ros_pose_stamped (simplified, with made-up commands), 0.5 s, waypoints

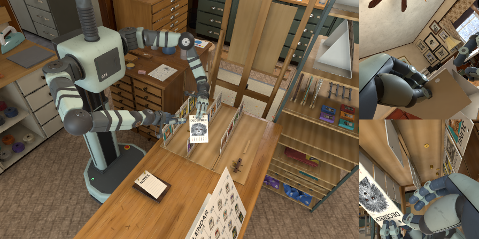R 526 66 260, 76 65 -1, -42 49 -76, 14, tips 13 26 105, 20 53 105, 5 53 105, -8 34 55. L 574 118 270, 28 -73 -62, -42 49 -77, 0, tips 12 -35 105, 20 -45 106, 4 -45 105, -9 -36 46. Base. Camera 915 -620 1048, -37 61 -71, 83 55 4
right_pose: {position: {x: 0.5261, y: 0.0663, z: 0.2601}, orientation: {x: -0.502, y: 0.502, z: -0.058, w: 0.702}}
right_gripper: {position: 0.0144}
right_thumb: {thumb_x: 0.0126, thumb_y: 0.0259, thumb_z: 0.1045}
right_index: {index_x: 0.0196, index_y: 0.0532, index_z: 0.1050}
right_middle: {middle_x: 0.0054, middle_y: 0.0526, middle_z: 0.1051}
right_ring: {ring_x: -0.0085, ring_y: 0.0337, ring_z: 0.0552}
left_pose: {position: {x: 0.5739, y: 0.1175, z: 0.2703}, orientation: {x: -0.259, y: 0.862, z: -0.435, w: 0.033}}
left_gripper: {position: 0.0000}
left_thumb: {thumb_x: 0.0117, thumb_y: -0.0352, thumb_z: 0.1046}
left_index: {index_x: 0.0196, index_y: -0.0447, index_z: 0.1056}
left_middle: {middle_x: 0.0040, middle_y: -0.0448, middle_z: 0.1053}
left_ring: {ring_x: -0.0087, ring_y: -0.0365, ring_z: 0.0465}
base: {forward: 0.0000, left: 0.0000, turn_left: 0.000}

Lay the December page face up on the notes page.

right_pose: {position: {x: 0.5470, y: 0.0843, z: 0.2671}, orientation: {x: -0.476, y: 0.528, z: -0.043, w: 0.702}}
right_gripper: {position: 0.0150}
right_thumb: {thumb_x: 0.0122, thumb_y: 0.0258, thumb_z: 0.1047}
right_index: {index_x: 0.0196, index_y: 0.0531, index_z: 0.1050}
right_middle: {middle_x: 0.0056, middle_y: 0.0534, middle_z: 0.1051}
right_ring: {ring_x: -0.0085, ring_y: 0.0338, ring_z: 0.0552}
left_pose: {position: {x: 0.5740, y: 0.1167, z: 0.2703}, orientation: {x: -0.259, y: 0.862, z: -0.435, w: 0.033}}
left_thumb: {thumb_x: 0.0137, thumb_y: -0.0511, thumb_z: 0.0984}
left_index: {index_x: 0.0177, index_y: -0.0361, index_z: 0.1022}
left_middle: {middle_x: 0.0050, middle_y: -0.0375, middle_z: 0.1018}
left_ring: {ring_x: -0.0087, ring_y: -0.0365, ring_z: 0.0464}
base: {forward: -0.0001, left: -0.0001, turn_left: 0.000}
